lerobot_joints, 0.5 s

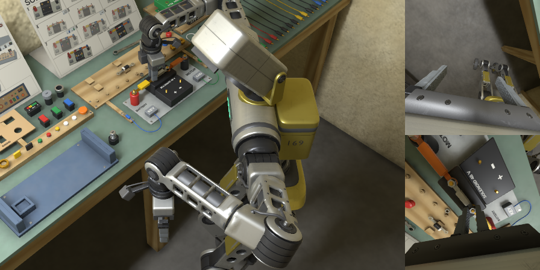R joints 38 86 -41 122 -94 89 -168, 331 -369 936, 0 1 -100, -39 92 1, 15. L joints 1 115 22 126 -57 93 -138, 293 312 1115, 0 0 -100, 0 -100 0, 110. Torso joints 414. Base. Camera 277 1031 2279, -6 -64 -76, -100 5 4
{"right_j1.pos": 38.0, "right_j2.pos": 86.1, "right_j3.pos": -41.0, "right_j4.pos": 122.2, "right_j5.pos": -93.9, "right_j6.pos": 88.8, "right_j7.pos": -168.3, "right_grip.pos": 14, "left_j1.pos": 0.9, "left_j2.pos": 114.6, "left_j3.pos": 22.5, "left_j4.pos": 125.9, "left_j5.pos": -56.6, "left_j6.pos": 92.8, "left_j7.pos": -138.4, "left_grip.pos": 100, "t1.pos": 413.8, "forward.pos": 0.0, "left.pos": 0.0, "turn_left.pos": 0.0}

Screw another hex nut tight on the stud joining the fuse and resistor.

{"right_j1.pos": 37.6, "right_j2.pos": 86.2, "right_j3.pos": -40.7, "right_j4.pos": 122.4, "right_j5.pos": -93.9, "right_j6.pos": 88.7, "right_j7.pos": -148.6, "right_grip.pos": 0, "left_j1.pos": 0.9, "left_j2.pos": 114.6, "left_j3.pos": 22.5, "left_j4.pos": 125.9, "left_j5.pos": -56.6, "left_j6.pos": 92.8, "left_j7.pos": -138.5, "left_grip.pos": 100, "t1.pos": 413.8, "forward.pos": 0.0, "left.pos": 0.0, "turn_left.pos": 0.0}
